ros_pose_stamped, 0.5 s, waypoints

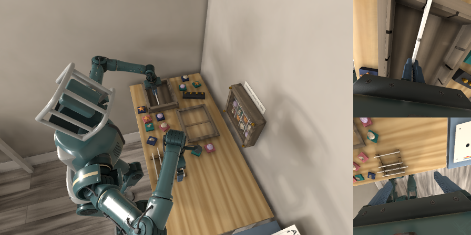R 357 -214 321, 0 0 -100, 0 -100 0, 110. L 410 494 50, 10 1 -100, 100 0 10, 5. Base. Camera 242 -619 1180, 17 60 -78, 96 -28 0
right_pose: {position: {x: 0.3575, y: -0.2138, z: 0.3212}, orientation: {x: -1.000, y: 0.000, z: 0.000, w: 0.000}}
right_gripper: {position: 0.1100}
left_pose: {position: {x: 0.4103, y: 0.4944, z: 0.0503}, orientation: {x: 0.707, y: 0.705, z: 0.037, w: 0.033}}
left_gripper: {position: 0.0045}
base: {forward: 0.0000, left: 0.0000, turn_left: 0.000}

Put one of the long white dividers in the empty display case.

right_pose: {position: {x: 0.3578, y: -0.2134, z: 0.3211}, orientation: {x: -1.000, y: 0.000, z: 0.000, w: 0.000}}
left_pose: {position: {x: 0.4059, y: 0.4941, z: 0.0487}, orientation: {x: 0.708, y: 0.705, z: 0.033, w: 0.033}}
left_gripper: {position: 0.0000}
base: {forward: 0.0000, left: 0.0001, turn_left: 0.000}
